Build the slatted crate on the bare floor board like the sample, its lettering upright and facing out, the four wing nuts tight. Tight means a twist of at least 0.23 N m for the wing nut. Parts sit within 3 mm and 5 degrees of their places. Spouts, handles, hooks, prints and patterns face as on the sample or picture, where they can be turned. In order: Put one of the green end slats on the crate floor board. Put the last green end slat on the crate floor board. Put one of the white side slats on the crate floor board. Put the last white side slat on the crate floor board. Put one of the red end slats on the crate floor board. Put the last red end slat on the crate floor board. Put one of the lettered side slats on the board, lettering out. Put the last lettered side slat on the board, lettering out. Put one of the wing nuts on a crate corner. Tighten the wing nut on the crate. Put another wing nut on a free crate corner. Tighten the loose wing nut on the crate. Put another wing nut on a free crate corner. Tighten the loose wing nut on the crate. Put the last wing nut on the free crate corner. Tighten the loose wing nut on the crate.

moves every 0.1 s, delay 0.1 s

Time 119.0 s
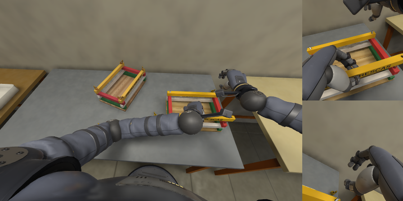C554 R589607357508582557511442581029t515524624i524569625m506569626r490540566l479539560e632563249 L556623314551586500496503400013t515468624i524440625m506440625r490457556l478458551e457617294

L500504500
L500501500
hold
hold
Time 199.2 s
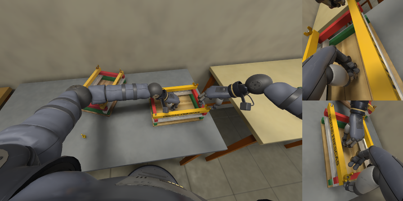C554 R568624332500600500413500549034t515521625i524570625m506570625r490540566l479539559e630564256 L528650343502600502405503470000t514456623i523450625m506450625r490457556l478458551e428590319

R496502497t503502499
R493502497
R491502499t502502499
R491502503t502503500
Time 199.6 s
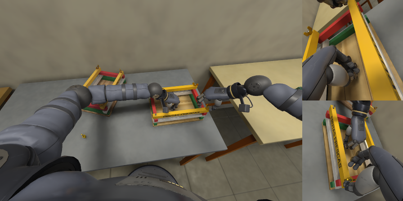C554 R565624330500600500413500549034t515521624i524570625m506570625r490540566l479539559e630564256 L528650343502600502405503470000t514456623i523450625m506450625r490457556l478458551e427590319

R491502506t502504500
R492502509
R494502511t501505500
R497502512
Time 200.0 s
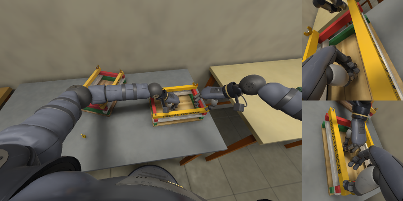C554 R562624332500600500413500549033t518522625i524570625m506570625r490540566l479539559e629565259 L528650343502600502405503470000t514456623i523450625m506450625r490457556l478458551e427590319

R499502513t499505500
R502503514t498504499
R504503514t497503499
R508503512
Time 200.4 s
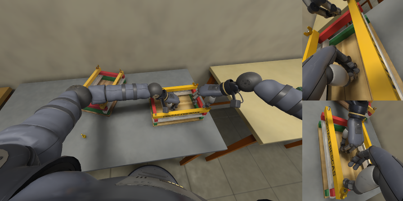C554 R561624336500600500413500549029t518526624i524570625m506570625r490540566l479539559e628565262 L528650343503600502405503470000t514456623i523450625m506450625r490457556l478458551e428590319

R510502510t496500500
R511503507t496498500
R512503505t496497500
R512503502t497496500
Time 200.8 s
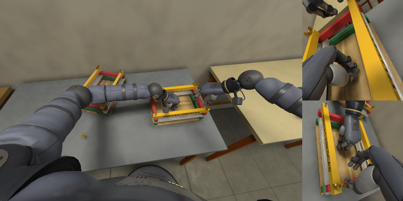C554 R565624338500600500413500549027t515528624i524570625m506570625r490540566l479539559e628566262 L529650343503600502405503470000t514456623i523450625m506450625r490457556l478458551e428590319

R511503499t497495501
R510503496t499495501
R508503495t500495501
R505503493t501496501
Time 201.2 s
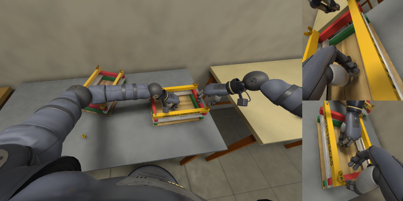C554 R569624335500600500413500549030t512524624i524570625m506570625r490540566l479539559e629565258 L528650343503600502405503470000t514456623i523450625m506450625r490457556l478458551e428590319

R502503493t502496501
R499502493
R497502494t503498500
R494502496t504499500
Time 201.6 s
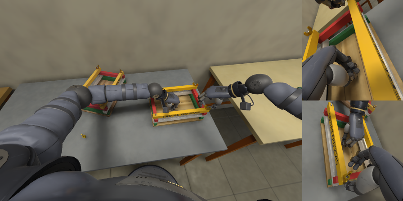C554 R568624331500600500413500549034t512521625i524570625m506570625r490540566l479539559e630565255 L528650343502600502405503470000t514456623i523450625m506450625r490457556l478458551e428590319

R493502498
R491502500t504501500e499497504
R491503503t504502500
R491502506t504503500
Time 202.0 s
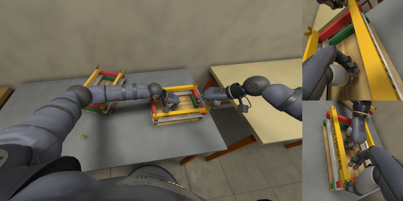C554 R564624330500600500413500549036t515519625i524570625m506570625r490540566l479539559e630564257 L528650343502600502405503470000t514456623i523450625m506450625r490457556l478458551e427590319

R492502508t503504499
R494502511t501505499
R497502513t500506499
R500502514
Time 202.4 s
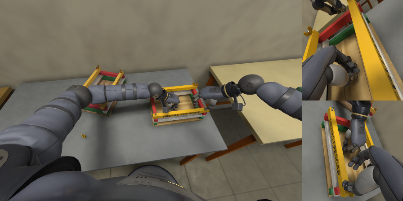C554 R561624333500600500413500549034t518521624i524570625m506570625r490540566l479539559e629565260 L528650343502600502405503470000t514456623i523450625m506450625r490457556l478458551e427590319

R502502514t498506499
R505502513
R508502512t496503500
R510503509
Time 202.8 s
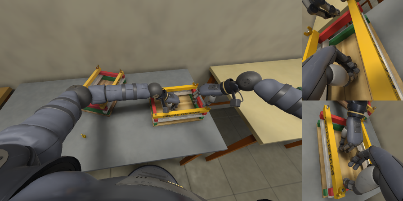C554 R562624337500600500413500549028t518527624i524570625m506570625r490540566l479539559e628565262 L528650343503600502405503470000t514456623i523450625m506450625r490457556l478458551e428590319

R511503507t496499500
R512503504t496497500
R512503502t496496501
R511503499t497495501
